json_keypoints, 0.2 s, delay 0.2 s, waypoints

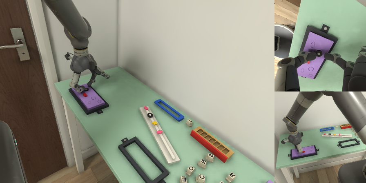R 480 386 35, 3 2 -100, 94 34 4, 22, tips 0 -24 158, 30 125 157, 0 22 161, -30 124 157. Camera 206 -307 509, 55 62 -56, 78 -62 7
{"arm": {"points": [476.1, 383.9, 154.8, 460.3, 378.6, 34.1, 500.0, 393.0, 35.6], "thumb": [0.0, -23.9, 158.2], "index": [30.3, 124.9, 156.8], "middle": [0.0, 21.7, 160.5], "ring": [-30.3, 124.5, 157.2]}}

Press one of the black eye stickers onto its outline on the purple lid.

{"arm": {"points": [484.6, 386.6, 152.6, 478.8, 384.8, 31.0, 517.9, 399.0, 36.1], "thumb": [0.0, -23.8, 158.3], "index": [30.3, 124.3, 157.6], "middle": [0.0, 21.1, 160.4], "ring": [-30.3, 124.4, 157.4]}}
